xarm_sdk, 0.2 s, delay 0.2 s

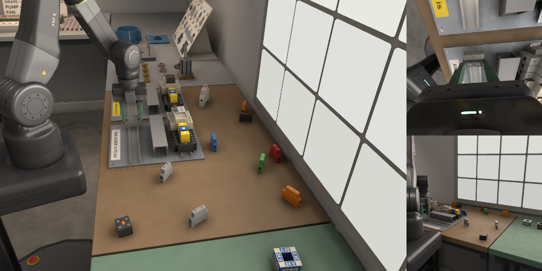R 369 96 905, 0 0 -100, 97 -23 0, 45. Base. Camera 135 -936 1494, 37 76 -54, 90 -43 3
arm.set_servo_cartesian([369.3, 95.8, 904.8, 179.9, -0.3, 76.5])
arm.set_gripper_position(349)
base.move(0.0, 0.0, 0.0)

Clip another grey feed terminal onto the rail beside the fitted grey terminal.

arm.set_servo_cartesian([369.6, 83.1, 928.4, 179.9, -0.2, 78.5])
arm.set_gripper_position(345)
base.move(-0.1, -0.1, 0.0)
